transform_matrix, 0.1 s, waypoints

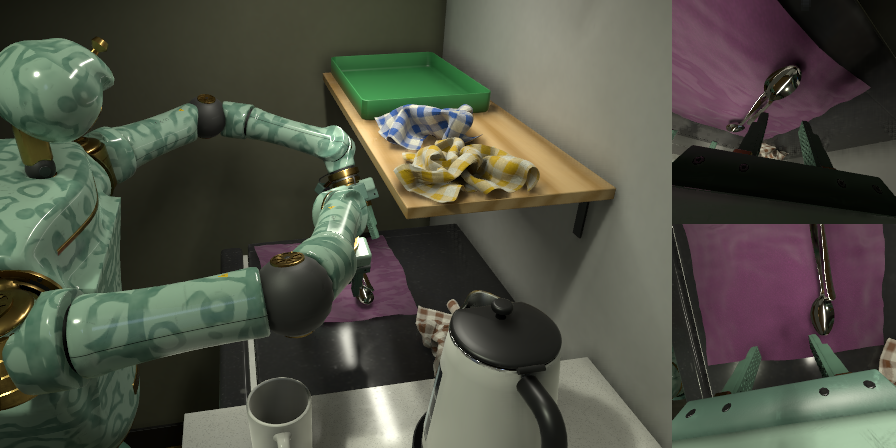R 520 77 56, 1 31 -95, 100 2 2, 67. L 627 267 53, 20 -50 -84, 93 37 1, 43. Base. Camera 348 -768 679, 18 86 -48, 98 -21 -1
right matrix: -0.023 1.000 0.009 0.520 0.952 0.019 0.307 0.077 0.306 0.015 -0.952 0.056; gripper: 0.067
left matrix: -0.307 0.930 0.203 0.627 0.784 0.368 -0.500 0.267 -0.540 0.006 -0.842 0.053; gripper: 0.043
base: 0.000 0.000 0.000

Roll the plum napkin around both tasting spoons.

right matrix: 0.060 0.997 0.049 0.534 0.941 -0.073 0.331 0.077 0.333 0.027 -0.942 0.056
left matrix: -0.326 0.922 0.209 0.628 0.787 0.387 -0.480 0.269 -0.524 0.008 -0.852 0.052
